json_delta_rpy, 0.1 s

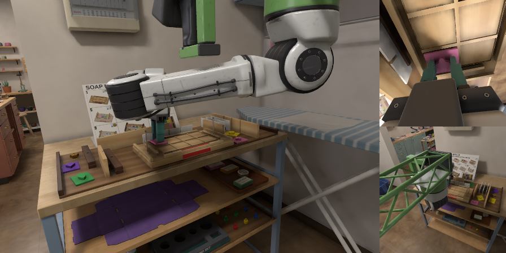R 768 202 903, -7 8 -99, -99 -11 6, 31. Base. Camera -27 427 1162, 88 -40 -26, -43 -90 -5

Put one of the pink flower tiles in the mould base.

{"arm": {"position": {"x": 0.0, "y": -0.2, "z": -1.3}, "rotation": {"roll": -0.9, "pitch": -0.7, "yaw": 0.0}, "grip": 0.18}}
